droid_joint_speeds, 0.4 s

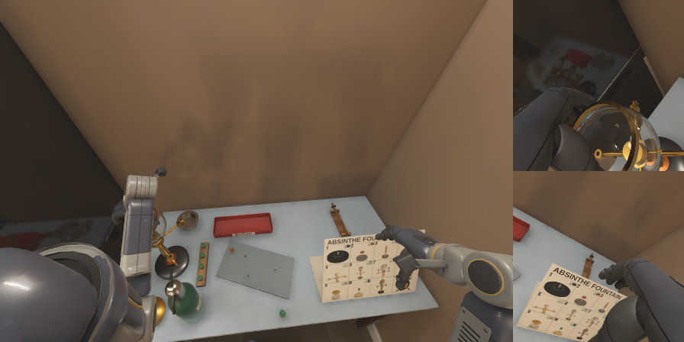R joints 49 22 -37 129 27 -108 -4, 402 -232 476, 0 0 -100, 98 20 0, 96, tips 15 -12 123, 21 106 124, 4 106 125, -13 107 122, -28 104 102. L joints 70 23 -40 101 -18 -100 55, 349 529 382, 0 0 -100, 3 -100 0, 96, tips 15 16 122, 21 -109 123, 4 -107 125, -12 -107 121, -28 -99 105. Torso joints 832. Base. Head 18 43. Camera 112 25 959, 70 22 -68, 30 -95 0

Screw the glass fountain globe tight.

[0.00, 0.00, 0.00, 0.00, 0.00, 0.00, 0.00, 0.00, 0.000, 0.000, 0.000, 0.000, 0.000, 0.000, 0.000, 0.000, 0.000, 0.000, 0.000, 0.000, 0.000, 0.000, 0.000, 0.00, 0.00, 0.00, 0.00, 0.00, 0.00, 0.00, 0.05, -0.001, -0.085, 0.009, -0.001, 0.036, 0.007, 0.000, 0.016, 0.002, 0.000, 0.007, 0.000, 0.000, -0.006, -0.003, 0.000, 0.000, 0.000, 0.000, 0.00, 0.00]
